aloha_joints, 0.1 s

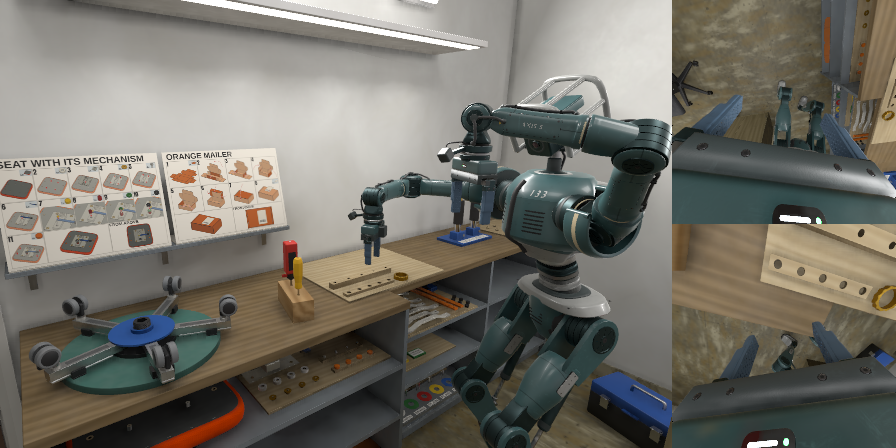R joints 89 45 -89 92 90 -91 85, 501 -234 951, -1 -1 -100, -62 -79 1, 76. L joints 144 38 -120 91 130 -97 44, 430 213 1202, 0 0 -100, 0 -100 0, 110. Torso joints 384. Base. Camera 945 1020 1408, -24 -94 -25, -97 24 1
[2.515, 0.669, -2.099, 1.589, 2.269, -1.698, 0.768, 1.00, 1.554, 0.792, -1.550, 1.599, 1.565, -1.595, 1.475, 0.70, 0.384, 0.000, 0.000, 0.000]

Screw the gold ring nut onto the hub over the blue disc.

[2.515, 0.670, -2.099, 1.588, 2.269, -1.699, 0.767, 1.00, 1.554, 0.791, -1.550, 1.598, 1.565, -1.596, 1.475, 0.70, 0.384, -0.037, -0.015, -0.001]
